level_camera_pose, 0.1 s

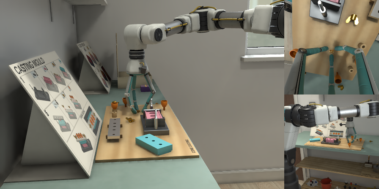R -22 313 1118, 0 100 0, -98 0 21, 25, tips 0 -19 199, 16 9 199, -16 9 199. Base. Camera 334, 0 22 98, 100 2 0
R494578530500600500402500521025t500500500i500500500m500500500 B500500500

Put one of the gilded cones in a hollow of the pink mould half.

R494578530500600500402500521017t500504500i496498500m503498500
